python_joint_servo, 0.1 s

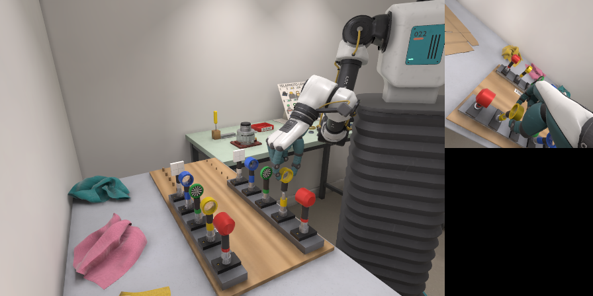R joints 12 7 113 -16 -95 35, 452 -328 170, 0 0 -100, 77 -64 0, 21, tips 15 21 125, 15 68 125, 6 45 63, -10 42 56, -22 42 51. Torso joints 442. Base. Camera 1061 -222 459, -86 -39 -34, -41 91 -4
arm.servo_j([0.204, 0.130, 1.970, -0.276, -1.657, 0.605])
arm.gripper.move(0.021)
arm.move_thumb(0.015, 0.021, 0.125)
arm.move_index(0.015, 0.068, 0.125)
arm.move_middle(0.006, 0.045, 0.063)
arm.move_ring(-0.010, 0.042, 0.056)
arm.move_little(-0.022, 0.042, 0.051)
torso.move(0.442)
base.move(0.000, 0.000, 0.000)

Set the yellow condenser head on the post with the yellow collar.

arm.servo_j([0.194, 0.126, 1.966, -0.279, -1.643, 0.609])
arm.gripper.move(0.005)
arm.move_thumb(0.016, 0.036, 0.121)
arm.move_index(0.018, 0.054, 0.122)
arm.move_middle(0.006, 0.044, 0.063)
arm.move_ring(-0.011, 0.042, 0.056)
